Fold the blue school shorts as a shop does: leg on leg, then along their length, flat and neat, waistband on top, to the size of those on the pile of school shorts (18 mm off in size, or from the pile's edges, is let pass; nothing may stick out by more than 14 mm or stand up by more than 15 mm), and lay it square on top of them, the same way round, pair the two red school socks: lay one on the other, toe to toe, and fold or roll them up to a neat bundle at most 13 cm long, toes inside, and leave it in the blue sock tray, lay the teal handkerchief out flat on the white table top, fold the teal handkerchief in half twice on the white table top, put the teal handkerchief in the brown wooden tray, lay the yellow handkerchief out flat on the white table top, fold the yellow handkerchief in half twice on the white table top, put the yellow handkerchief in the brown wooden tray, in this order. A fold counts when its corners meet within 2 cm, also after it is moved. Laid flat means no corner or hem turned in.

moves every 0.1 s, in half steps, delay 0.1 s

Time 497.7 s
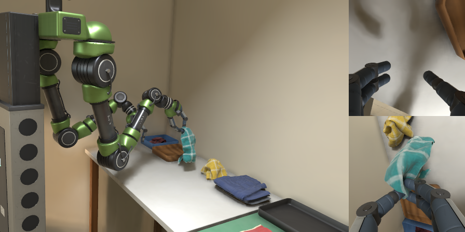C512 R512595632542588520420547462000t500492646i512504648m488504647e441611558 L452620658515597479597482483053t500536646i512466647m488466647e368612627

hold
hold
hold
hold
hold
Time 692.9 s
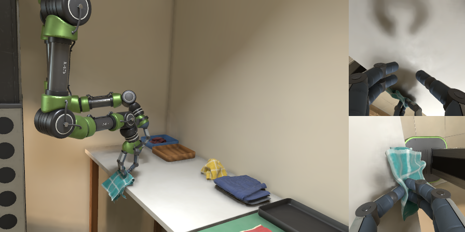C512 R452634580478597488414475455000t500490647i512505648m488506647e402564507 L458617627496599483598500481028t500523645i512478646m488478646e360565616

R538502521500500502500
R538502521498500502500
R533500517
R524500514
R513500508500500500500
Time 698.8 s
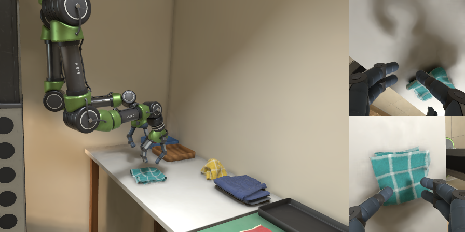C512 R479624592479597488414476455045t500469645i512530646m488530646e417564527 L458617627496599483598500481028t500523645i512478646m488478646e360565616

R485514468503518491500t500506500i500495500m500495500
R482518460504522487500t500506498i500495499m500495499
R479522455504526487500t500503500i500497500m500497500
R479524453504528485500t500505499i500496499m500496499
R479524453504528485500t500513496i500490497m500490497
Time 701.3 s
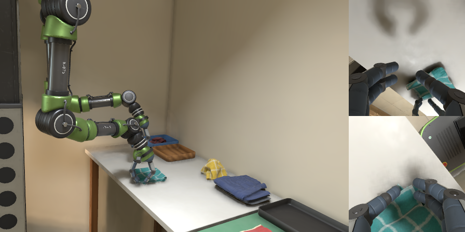C512 R470640572498600500400498507020t500481645i512518647m488518647e401564508 L458617627496599483598500481028t500523645i512478646m488478646e360565616

R500506500
hold
hold
Rt500503500i500496500m500496500
Rt500504500i500495500m500495500
Ri500495500m500495500
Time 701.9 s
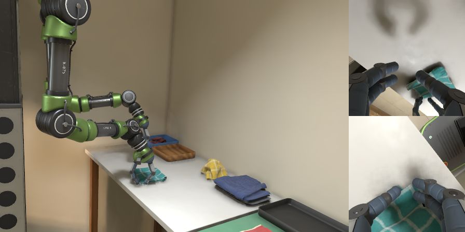C512 R470641573498600500400498507017t500482645i512516647m488516647e402565508 L458617627496599483598500481028t500523645i512478646m488478646e360565616

Rt500504500i500495500m500495500
Rt500504500i500496500m500496500
hold
Rt500503499i500496499m500497499
Rt500511495i500490496m500491496
Rt500517491i500486493m500486494
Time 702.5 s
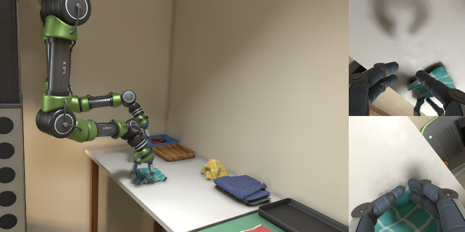C512 R470641573498600500400498507004t500488645i512510647m488510646e402565508 L458617627496599483598500481028t500523645i512478646m488478646e360565616

Rt500512494i500490495m500490496
Rt500506498i500495498m500494498
Rt500503499i500497499m500496498
Rm500496499
Rt500502500i500498500m500497500
Rt500500501i500499500m500498500
Rt500500501i500499500m500499500
Rt500499501i500500501
Rt500498501i500501501m500501501
hold
Rt500498501
Rt500497502i500501501m500502501
R498498498
R498494498
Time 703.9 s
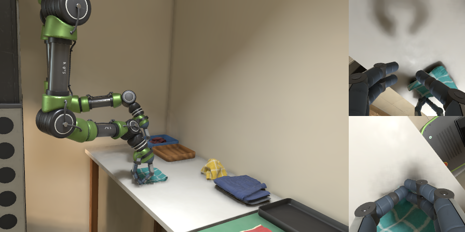C512 R470641573498600500400498507000t500493644i512505646m488504645e402565508 L458617627496599483598500481028t500523645i512478646m488478646e360565616

R498492498
R498490500
R498488500
R498488500
Rt500498500i500504500m500504500
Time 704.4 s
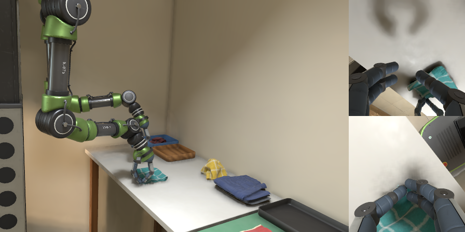C512 R470640573498600500400498507000t500491645i512506646m488506646e401564508 L458617627496599483598500481028t500523645i512478646m488478646e360565616

hold
Rt500499500
hold
hold
R500496498t500491500i500509500m500509500
R500494498t500483500i500517500m500517500
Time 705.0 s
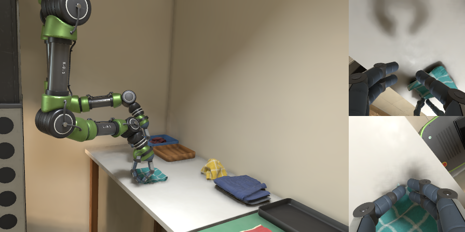C512 R470639573498600500400498507004t500489645i512510646m488510646e401564508 L458617627496599483598500481028t500523645i512478646m488478646e360565616

R500490498t500483500i500517500m500516500
R498488500
R498486500
R498484500
R498484498
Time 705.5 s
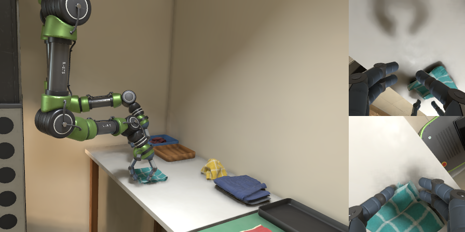C512 R470637573498600500400498507040t500471645i512528646m488527646e401564508 L458617627496599483598500481028t500523645i512478646m488478646e360565616

R498484498
R498484498
R498486500
R498488500
R498490500
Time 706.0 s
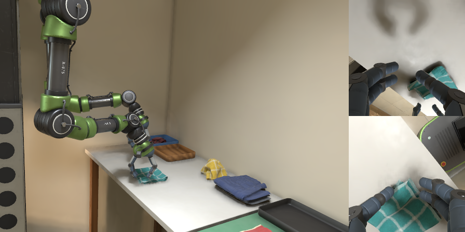C512 R470633572498600500400498507040t500471645i512528646m488527646e401564507 L458617627496599483598500481028t500523645i512478646m488478646e360565616

hold
hold
hold
R500500498500496500500t500504500i500496500m500497500
R500502498500492500500t500512500i500488500m500489500
R499506496500486502500t500512500
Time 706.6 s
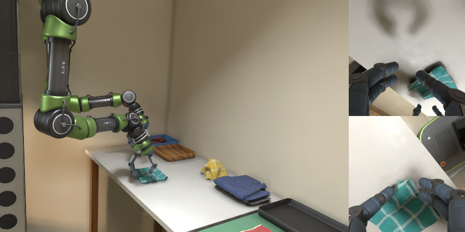C512 R470633572498600500400498506036t500473645i512526646m488526646e401564507 L458617627496599483598500481028t500523645i512478646m488478646e360565616

R501508496500482502500t500510500i500490500m500490500
R501510496500478502500t500506498i500495499m500496499
R501510496500476502500t500503500i500497500m500498500
R501510496500476502500t500505498i500496499m500497499
R501510496500476502500t500511495i500491496m500491497
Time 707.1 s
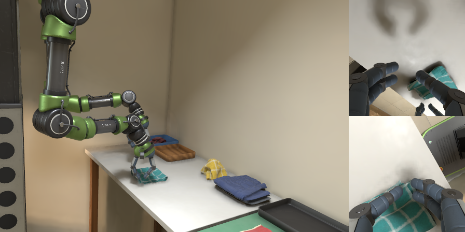C512 R471635572496600499400496491012t500486645i512514646m488515646e400564506 L458617627496599483598500481028t500523645i512478646m488478646e360565616

R501510496500478502500t500501500i500499500m500500501
R499510496500478502500t500503499i500497499m500497499
R499508496500480502500t500493503i500505502m500504502
R499506496500484500500i500503501m500502501
Rt500495502
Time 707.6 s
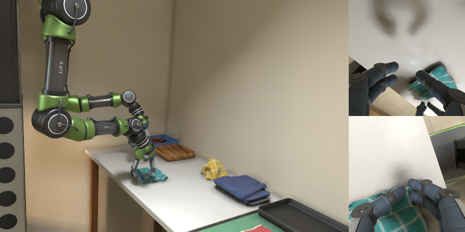C512 R471637571494600499403494475007t500488644i512511645m488512646e399564506 L458617627496599483598500481028t500523645i512478646m488478646e360565616

Ri500501501
Ri500501501
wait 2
R500500500
R500504502
R502508502
R503510504
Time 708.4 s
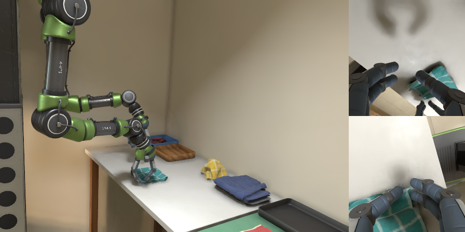C512 R471638571495600499404494473011t500485645i512514647m488513646e398564506 L458617627496599483598500481028t500523645i512478646m488478646e360565616

R502512502
R500512502
R500512500
R500512500500500500500
R498510498
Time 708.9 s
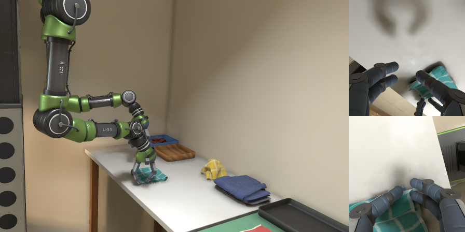C512 R472640572495600499404494473011t500485645i512514647m488513646e399564507 L458617627496599483598500481028t500523645i512478646m488478646e360565616

R498508498
R498508498t500499501
hold
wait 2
Rt500501502i500496500m500497501
Rt500502501i500495500m500496500
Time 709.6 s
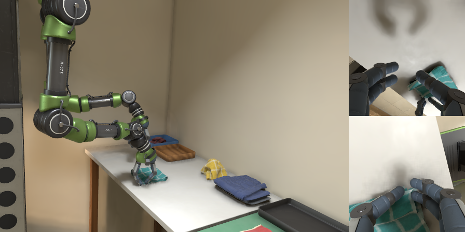C512 R472641572495600499404495473009t500488644i512514647m488513646e400564508 L458617627496599483598500481028t500523645i512478646m488478646e360565616

Rt500503501i500495500m500495500
Rt500503501i500494500m500494500
Rt500503501i500494500m500495500
Rt500503501i500494500m500495500
Rt500504501i500494500m500494500
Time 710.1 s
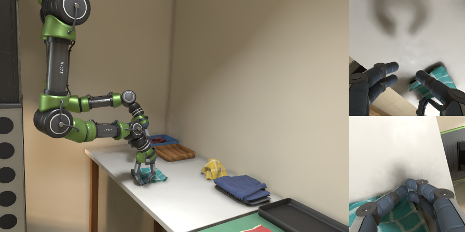C512 R472641572495600499404495473000t500493645i512505647m488507647e400564508 L458617627496599483598500481028t500523645i512478646m488478646e360565616

Rt500502500
Rt500502499i500496498m500496498
Rt500508496i500492496m500492496
Rt500513494i500489495m500489495
Rt500514494i500488495m500488495
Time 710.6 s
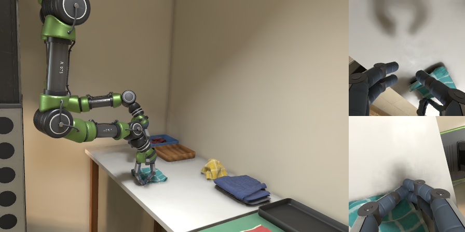C512 R472641572495600499404495473000t500495645i512502647m488505647e400564508 L458617627496599483598500481028t500523645i512478646m488478646e360565616

hold
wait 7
R495504497t500518490i500485492m500484492
R495500497t500521488i500482490m500481491
R495498497t500521487m500481490
R497494496
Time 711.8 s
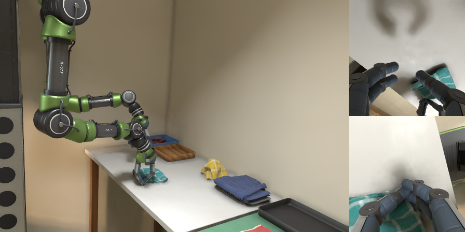C512 R472641572495600499404494473000t500497644i512500647m488504646e400564508 L458617627496599483598500481028t500523645i512478646m488478646e360565616

R498490498
R498488498
hold
hold
hold
